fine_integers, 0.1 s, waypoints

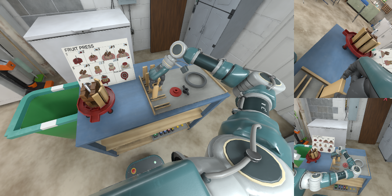R 475 -199 151, 0 0 -100, 1 100 0, 16, tips 15 24 124, 15 67 125, 7 43 65, -10 42 58, -22 40 53. Base. Head -18 55. Camera 122 -28 592, 54 -18 -82, -32 -95 0
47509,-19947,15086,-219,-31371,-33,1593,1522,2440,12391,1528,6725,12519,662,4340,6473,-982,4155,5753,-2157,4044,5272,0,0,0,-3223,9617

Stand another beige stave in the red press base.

46637,-18367,16544,-50,-31363,48,208,1751,4829,11616,1941,4302,11689,661,4338,6348,-990,4168,5725,-2133,4058,5184,9,4,1,-3040,9554
